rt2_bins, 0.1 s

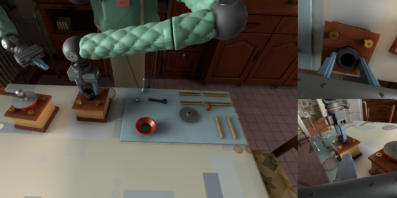R 332 -452 185, 72 65 -22, 67 -74 0, 0. L 490 -270 142, 0 0 -100, -32 -95 0, 51. Base. Camera 1078 -175 716, -63 19 -75, 26 97 3

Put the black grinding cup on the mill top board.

0 128 128 128 128 128 128 255 128 128 126 128 128 128 164 128 128 128
